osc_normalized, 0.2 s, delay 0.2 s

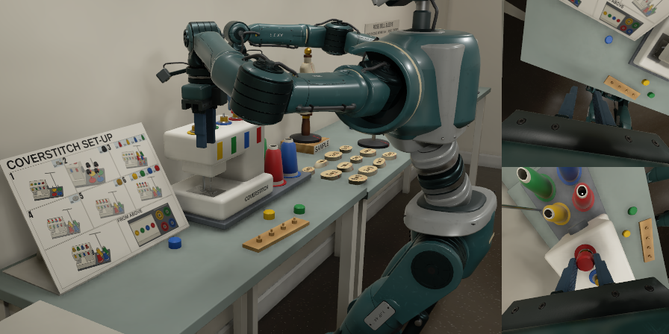R 558 -69 276, 1 0 -100, -96 26 -1, 31. L 357 356 299, 0 -1 -100, 16 -99 1, 30. Base. Camera -335 1295 599, 50 -81 -30, -85 -53 0

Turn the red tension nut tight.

[0.000, 0.000, 0.000, 0.000, 0.000, 0.000, 0.20, 0.000, 0.000, 0.000, 0.000, 0.000, 0.000, 0.46, 0.000, 0.000, 0.000]
